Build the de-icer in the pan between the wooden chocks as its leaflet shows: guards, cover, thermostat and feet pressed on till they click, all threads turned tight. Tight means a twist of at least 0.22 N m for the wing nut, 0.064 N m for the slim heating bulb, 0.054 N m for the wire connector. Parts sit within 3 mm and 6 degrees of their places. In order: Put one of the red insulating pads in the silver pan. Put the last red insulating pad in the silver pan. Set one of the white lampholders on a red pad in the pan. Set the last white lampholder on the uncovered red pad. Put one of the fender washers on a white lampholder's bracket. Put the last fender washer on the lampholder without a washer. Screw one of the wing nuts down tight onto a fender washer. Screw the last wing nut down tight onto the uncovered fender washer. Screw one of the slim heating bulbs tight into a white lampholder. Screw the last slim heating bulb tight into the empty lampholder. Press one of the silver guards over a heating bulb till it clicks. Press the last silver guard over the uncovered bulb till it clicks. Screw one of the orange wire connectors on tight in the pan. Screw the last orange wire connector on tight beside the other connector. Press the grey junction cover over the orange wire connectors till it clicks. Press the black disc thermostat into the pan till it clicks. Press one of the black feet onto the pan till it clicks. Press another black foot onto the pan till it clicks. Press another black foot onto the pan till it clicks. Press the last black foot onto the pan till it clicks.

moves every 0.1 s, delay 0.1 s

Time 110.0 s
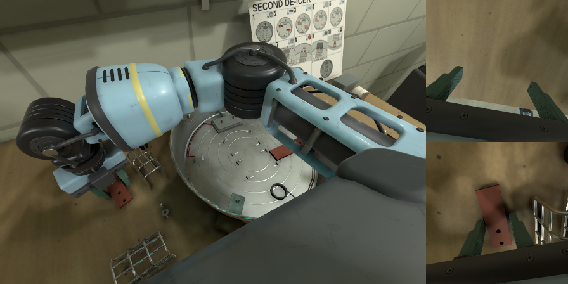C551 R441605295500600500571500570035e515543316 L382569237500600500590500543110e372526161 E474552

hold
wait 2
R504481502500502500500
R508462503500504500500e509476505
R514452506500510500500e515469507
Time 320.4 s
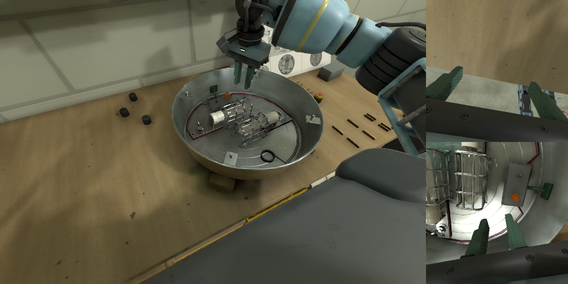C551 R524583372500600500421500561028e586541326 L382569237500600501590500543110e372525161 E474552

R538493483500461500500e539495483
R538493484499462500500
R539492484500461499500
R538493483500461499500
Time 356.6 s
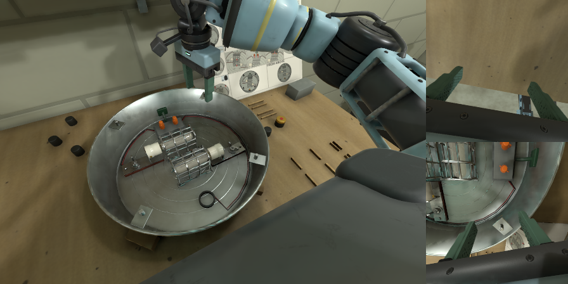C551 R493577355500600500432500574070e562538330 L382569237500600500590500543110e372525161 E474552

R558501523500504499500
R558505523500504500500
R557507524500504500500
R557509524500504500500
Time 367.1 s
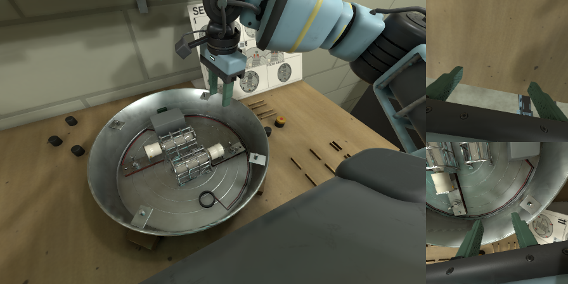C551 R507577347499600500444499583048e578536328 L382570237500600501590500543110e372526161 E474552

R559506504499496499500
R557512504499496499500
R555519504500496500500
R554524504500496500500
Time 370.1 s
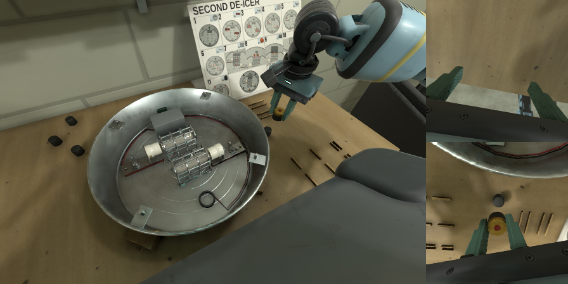C551 R543584339500600501429499571029e614541311 L382569237500600500590500543110e372525161 E474552

R462477459499488500500
R459493455500487500500
R458504453499487500500
R457510454499488500500
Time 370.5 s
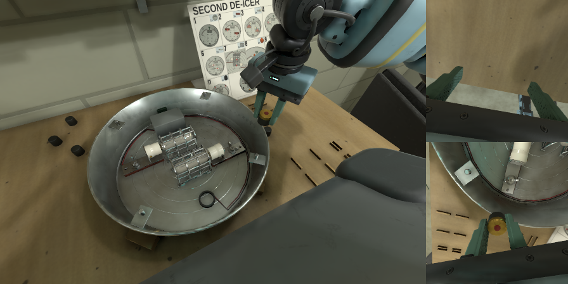C551 R527574322500600501418500557029e602536319 L382569237500600500590500543110e372525161 E474552

R458518455499488500500e450501519
R460525457500488500500e449504516
R462533460500489501500e448512512
R466538463499490501500
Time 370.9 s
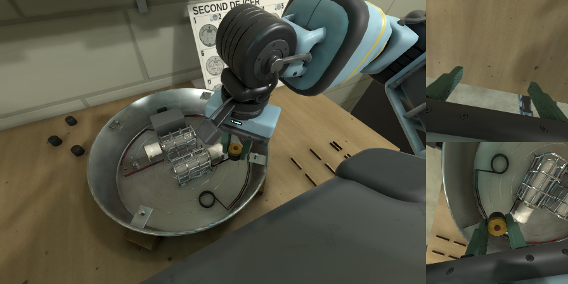C551 R509581302501600501409501541029e580536328 L382569237500600500590500543110e372525161 E474552

R472536470499492501500
R479530478500495501500
R489517488
R497505496
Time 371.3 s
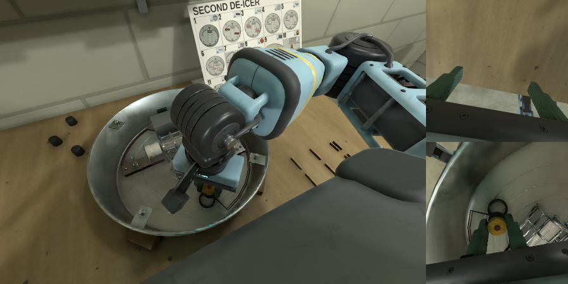C551 R496596289500600500405500530029e561545330 L382570237500600500590500543110e372525161 E474552

hold
hold
R500503500499500499500
R501506501
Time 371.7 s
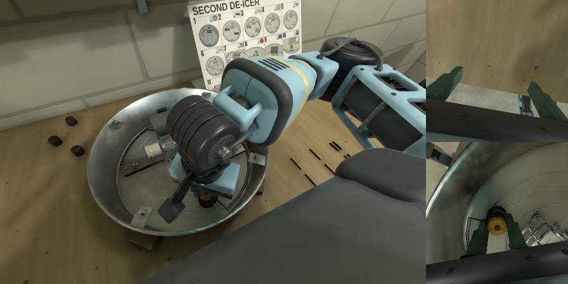C551 R495597287500600500405500530029e560546330 L382570237500600500590500543110e372525161 E474552

R501505501
R500504500
R500504500
R500505500
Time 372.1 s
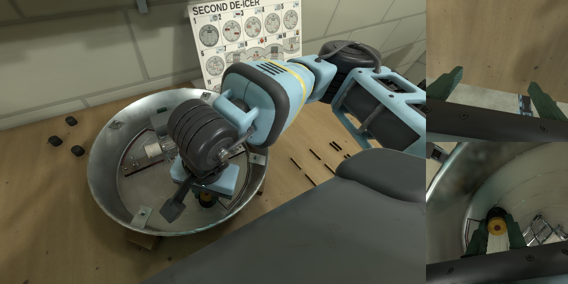C551 R496600288501600499405501530029e560547330 L382570237500600500590500543110e372525161 E474552

R500505500
R500504500
hold
hold
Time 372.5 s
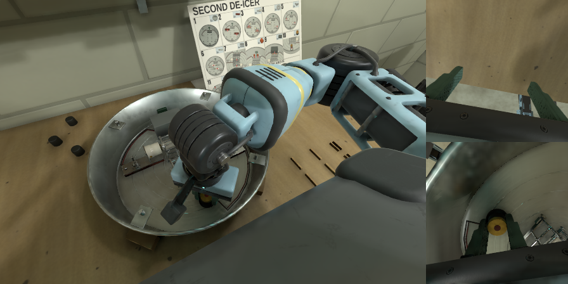C551 R496601288500600500405500530029e560548330 L382570237500600501590500543110e372525161 E474552

R500504500
R500507500
R500509500
R500511500
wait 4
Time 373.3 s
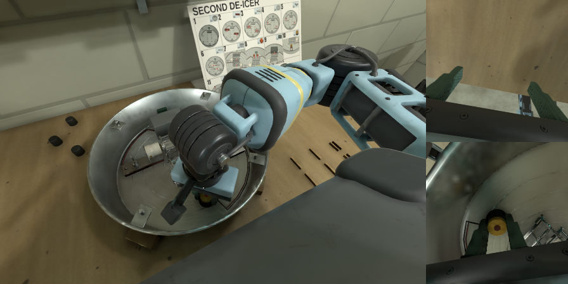C551 R495602288500600500405500530029e560549330 L382570237500600501590500543110e372526161 E474552

R500507500
R500504500
R500501500
R500498500
R500497500
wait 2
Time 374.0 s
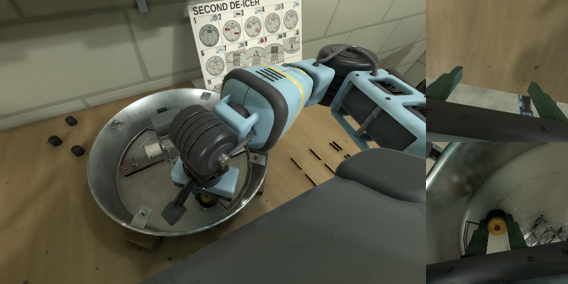C551 R496601288500600500405500530029e560548330 L382570237500600500590500543110e372525161 E474552

R500498500500500500511
hold
hold
hold
R500492500
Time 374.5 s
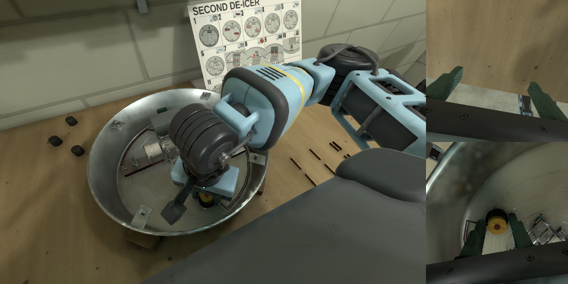C551 R496601288500600500405500530040e560548330 L382570237500600501590500543110e372525161 E474552

R500477500e499483501
R500464500e499476501
R501458499e499474500
R501459499e499474499
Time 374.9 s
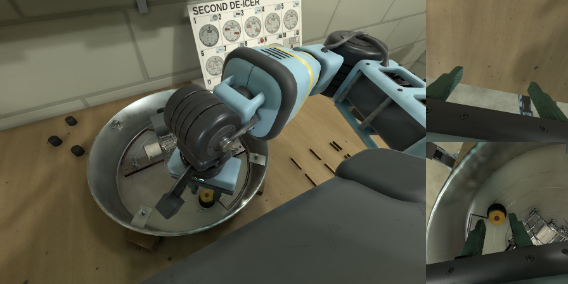C551 R495592288500600500405500530040e560542330 L382570237500600500590500543110e372525161 E474552

R500466500
R500478500
R500491500
hold
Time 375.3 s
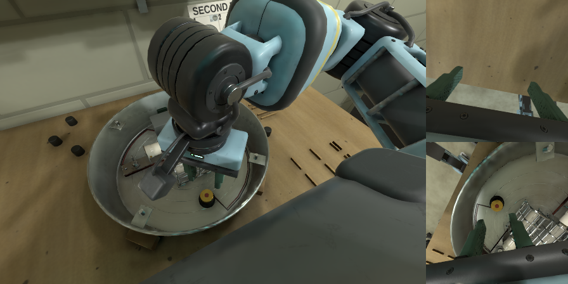C551 R496577288500600500405500530040e560533330 L382570237500600500590500543110e372525161 E474552

hold
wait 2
R500500500 B501501500
B502505500
B504511500
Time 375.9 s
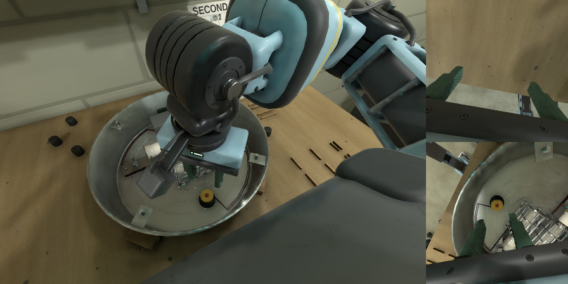C551 R495576288500600500405500530040e559533330 L382569237500600500590500543110e372525161 E474552

B507516500
B510521500
B512525500
B513528500
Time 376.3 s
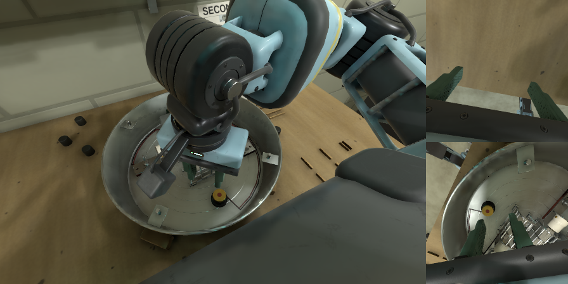C551 R495576288500600500405500530040e561533330 L382569237500600500590500543110e373525161 E474552

B514531500
B516534500
B516535500
B516535500
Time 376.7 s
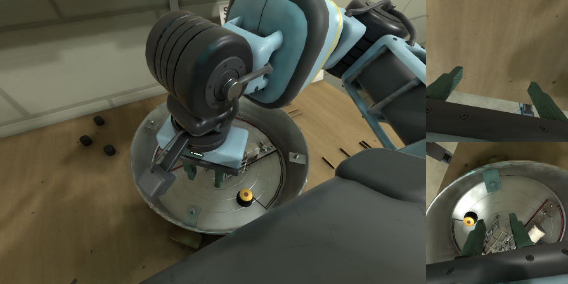C551 R496576288500600500405500530040e562533330 L382570237500600501590500543110e374525161 E474552

B516535500
B516534500
B515532500
B513529500
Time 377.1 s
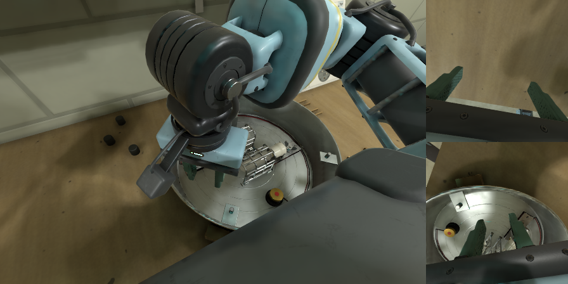C551 R496576288500600500405500530040e562533330 L382570237500600501590500543110e374525161 E474552

B511525500
B510521500
B508516500
B505511500
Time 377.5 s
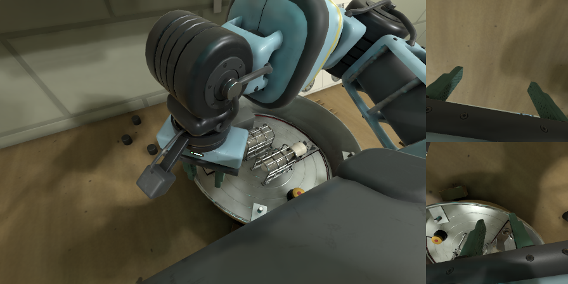C551 R496576288500600500405500530040e561533330 L382570237500600501590500543110e373525161 E474552

B502506500
hold
hold
hold
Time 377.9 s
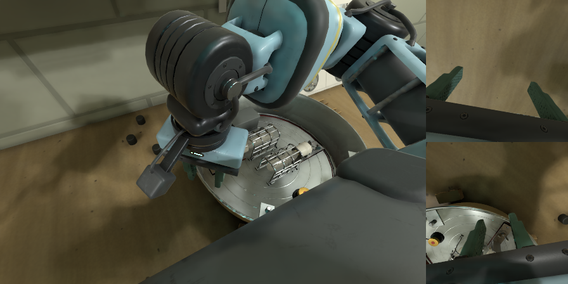C551 R496576288500600500405500530040e559533330 L382570237500600501590500543110e372525161 E474552

hold
hold
hold
hold
R483500514502489500504
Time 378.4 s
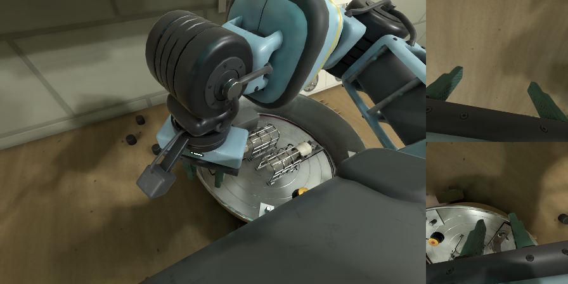C551 R496576288500600500405500530040e560533330 L382570237500600500590500543110e372525161 E474552

R466501528504477499500
R457502535506469499500
R454503537507463500500
R453507538507461501500
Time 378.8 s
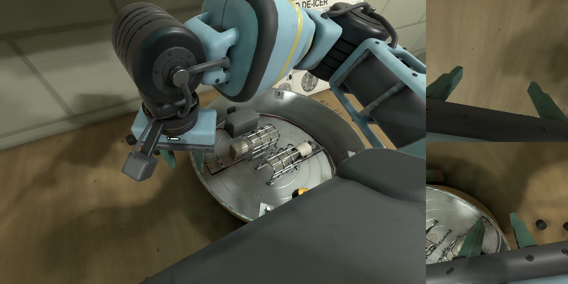C551 R483577298500600505400500500044e552534329 L382570237500600500590500543110e372525161 E474552

R453512538507462503500
R452516538507461504500
R452518538507461504500e480507495
R451518537506461505500
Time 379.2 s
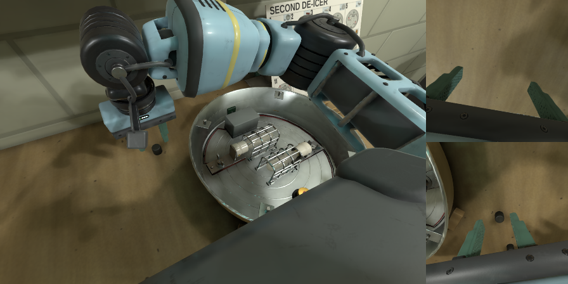C551 R460583316491599512421500438044e539538327 L382570237500600500590500543110e372525161 E474552

R452518536505463506500
R458520531503470506500
R467519524502478504500
R482512514502488503500
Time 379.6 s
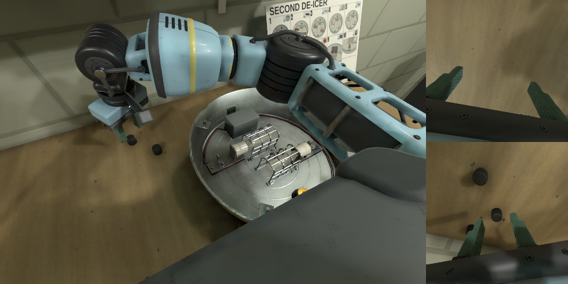C551 R443591330479597510457500410044e531543325 L382570237500600500590500543110e372526161 E474552

hold
hold
R499500500
R499500500
